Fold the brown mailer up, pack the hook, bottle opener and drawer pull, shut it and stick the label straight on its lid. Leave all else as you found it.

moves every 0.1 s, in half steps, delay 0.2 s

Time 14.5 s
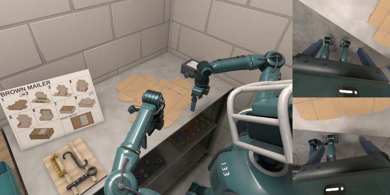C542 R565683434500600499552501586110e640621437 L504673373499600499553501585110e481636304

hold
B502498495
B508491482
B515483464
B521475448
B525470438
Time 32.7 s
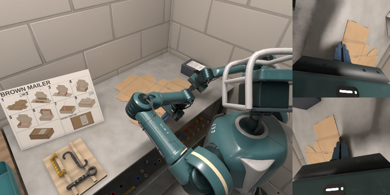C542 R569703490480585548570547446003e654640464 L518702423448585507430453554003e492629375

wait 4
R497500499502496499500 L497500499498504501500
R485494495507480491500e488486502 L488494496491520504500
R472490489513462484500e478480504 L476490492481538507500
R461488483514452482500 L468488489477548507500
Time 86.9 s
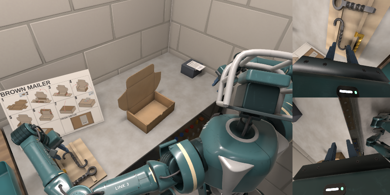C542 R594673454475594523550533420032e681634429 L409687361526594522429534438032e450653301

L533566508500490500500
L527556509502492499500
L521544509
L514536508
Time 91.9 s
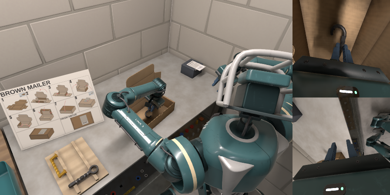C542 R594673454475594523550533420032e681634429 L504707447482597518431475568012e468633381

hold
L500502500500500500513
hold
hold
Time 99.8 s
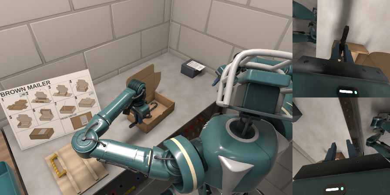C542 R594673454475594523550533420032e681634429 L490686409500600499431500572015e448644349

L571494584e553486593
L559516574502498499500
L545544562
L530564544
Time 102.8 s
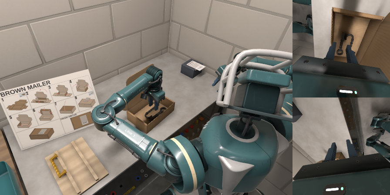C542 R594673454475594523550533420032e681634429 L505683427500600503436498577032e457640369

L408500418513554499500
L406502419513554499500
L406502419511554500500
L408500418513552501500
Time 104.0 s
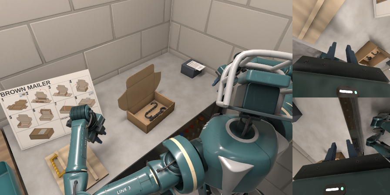C542 R594673454475594523550533420032e681634429 L445683378516596522534474590032e453653296

L394510449505526502500
L399508451505526502500
L424506465503520503500
L453506480503512503500
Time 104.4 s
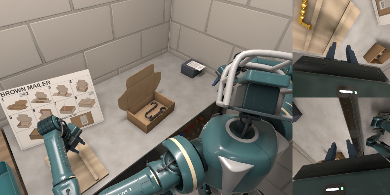C542 R594673454475594523550533420032e681634429 L424685366520595523551470581032e454653294

L470504488501508502500
L472502487501508502500
L474502489501506502500
L482502492501504502500
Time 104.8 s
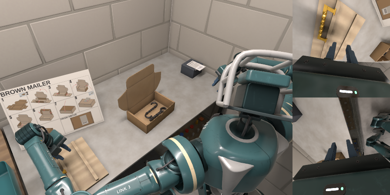C542 R594673454475594523550533420032e681634429 L412686360523595523560468574032e452653297

hold
L497500499
hold
hold
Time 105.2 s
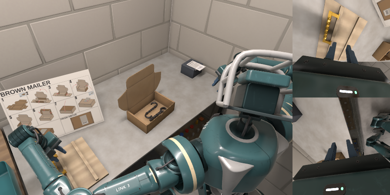C542 R594673454475594523550533420032e681634429 L408686358523595523562468571032e451653299

hold
L493500498493468492500
L486500497486436486500
L484502498483422483500
L484502498483422483500
L483502496483422483500
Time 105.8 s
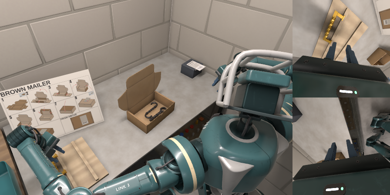C542 R594673454475594523550533420032e681634429 L406686358522595523543469585032e451652299

L483500496483422483500
L483500496483422483500
L483500496481422484500
L483502494481422484500
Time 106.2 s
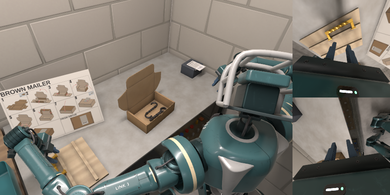C542 R594673454475594523550533420032e681634429 L403686357520595523486480597032e450652301

L483502496483422485500
L485502495483422485500
L485500495483422483500
L485500495483422483500
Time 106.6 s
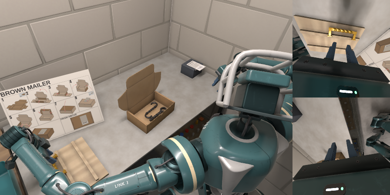C542 R594673454475594523550533420032e681634429 L399687356519596521434496575032e449652303

L483502496483422483500
L483502494483422483500
L483502496483422483500
L485500495482422486500
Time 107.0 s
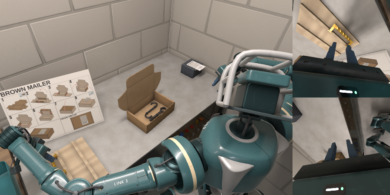C542 R594673454475594523550533420032e681634429 L396687355519596519404513527032e448653307

L485500495482424486500
L485500495483422485500
Re498500501 L485500495483426485500e495490521
L490500497490454491500
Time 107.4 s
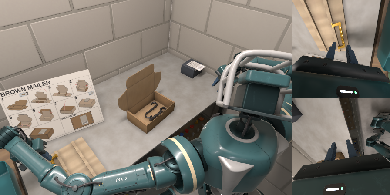C542 R594673454475594523550533420032e681634429 L393687354519597517408524469032e447653311

L496500500497484497500
hold
L500500500
L503504501500500500496
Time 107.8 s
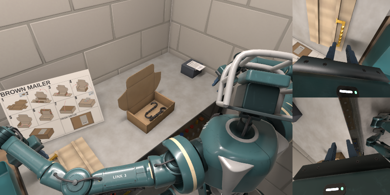C542 R594673454475594523550533420032e681634429 L391687353520597517426526437032e446651314

L514528499
L525556499500502500500
L529564497
L526558501
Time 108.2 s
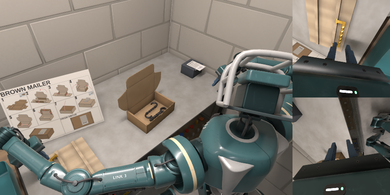C542 R594673454475594523550533420032e681634429 L392689354520597516426526437028e447652312

L518546502
L510536503
L506530504
L506528504
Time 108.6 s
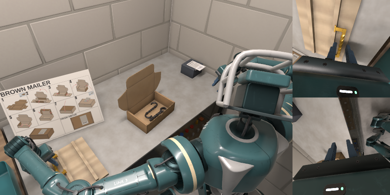C542 R594673454475594523550533420032e681634429 L397702354520597516426526438028e449654304

L503518503
hold
L503510501499502498472
hold
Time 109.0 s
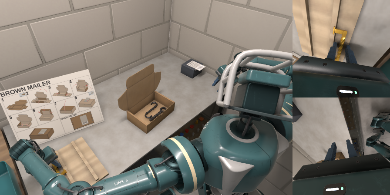C542 R594673454475594523550533420032e681634429 L398706354519597516426525438028e449654303

hold
hold
hold
hold
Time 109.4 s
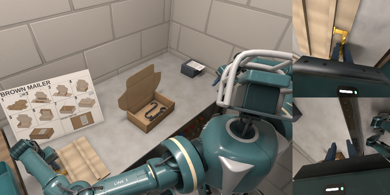C542 R594673454475594523550533420032e681634429 L398706354520597516425525439012e449654303

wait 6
L504478499
L511452496500502500500
L529438502503514501500
L549444511503530503500
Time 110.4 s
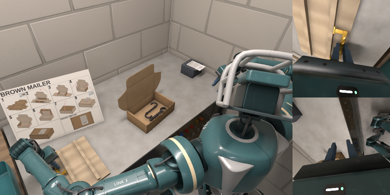C542 R594673454475594523550533420032e681634429 L399704354520597516425526439012e450654303

L567460523504546505500
L578476530504554505500
L583482532504558505500
L584482534504558505500
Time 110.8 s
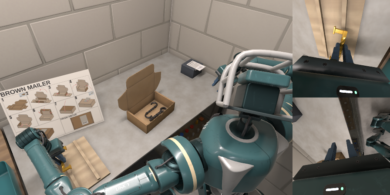C542 R594673454475594523550533420032e681634429 L410694357520597513412524460012e451653299

L584482534504558505500
L584482534505560507500
L583482532505560507500
L583482532504560505500
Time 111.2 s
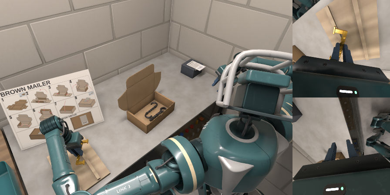C542 R594673454475594523550533420032e681634429 L429690365519598506402519506012e452652296

L582482535504558505500
L582482535505558507500
L580484535505558507500
L574486536504560505500
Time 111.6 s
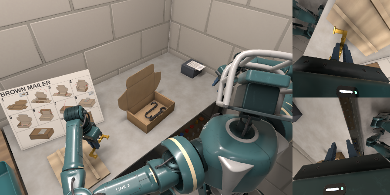C542 R594673454475594523550533420032e681634429 L444686371516599502411514543012e451652299

L567488540504560505500
L562490543505558507500e486498557
Re499496498 L556494545505558507500e485494560
L549498548505558507500
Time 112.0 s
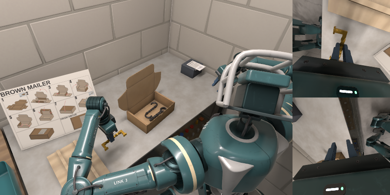C542 R594673454475594523550533420032e681634429 L460684379511599498437509577012e448653308

L546498551505558507500
L544498552504558505500
L544500552505558507500
L544500552505558507500
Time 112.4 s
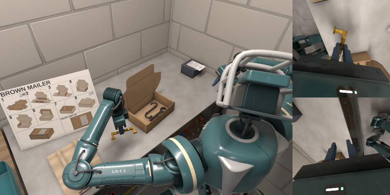C542 R594673454475594523550533420032e681634429 L471683391505600497480503598012e445652325

L544500552505558507500
L542500552505558507500e506494566
L544500552505558507500e511490567
L544498554505558507500e511486562
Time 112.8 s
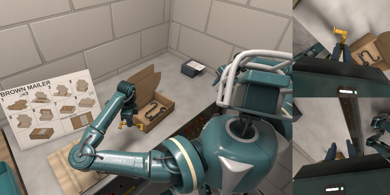C542 R594673454475594523550533420032e681634429 L479683401499600499518501598012e445652337

L544502558505558507500e516480563
L541510561507556506500e519484561
L532530565504542505500
L519546566503524503500
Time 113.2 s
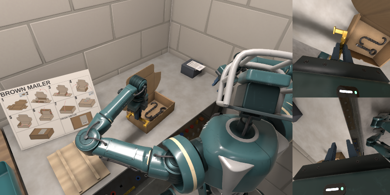C542 R594673454475594523550533420032e681633429 L488684413495600503557500582012e448649351

L508560559503512501500
L502566551
L499570530
L496566512500498500500
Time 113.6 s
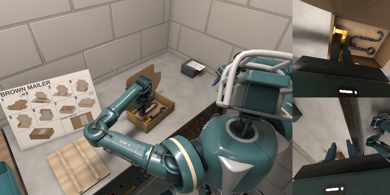C542 R594673454475594523550533420032e681634429 L492694426494600506571500571012e452651362

L497552503
L498536501
L500518500
hold
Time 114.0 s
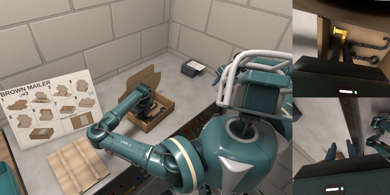C542 R594673454475594523550533420032e681634429 L492707429494600506570500571012e453657364

L501500497
hold
L500500500500500500513
hold
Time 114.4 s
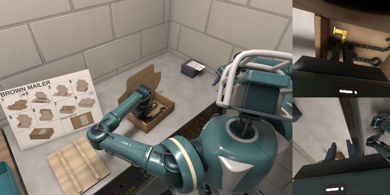C542 R594673454475594523550533420032e681634429 L492708429494600506570500571012e453659364

hold
hold
hold
hold
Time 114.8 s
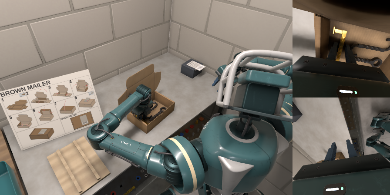C542 R594673454475594523550533420032e681634429 L492708429494600506570500571025e453659364

L500496500
L501472497
L504444494
L503424486
L501420476
L497416465501492497500
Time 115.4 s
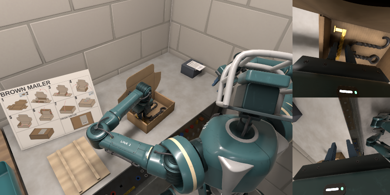C542 R594673454475594523550533420032e681634429 L492703428494600506570500571025e453656364

L496414457504484494500
L495430459508470493500
L496452467511456489500
L495468476512448487500
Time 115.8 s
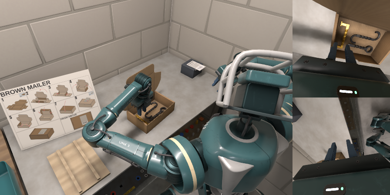C542 R594673454475594523550533420032e681634429 L492685422495600507566497575025e451649359

L495472481514448486500e487490456
L495474482514448486500e490488459
L495474481514448486500
L495474481514448486500
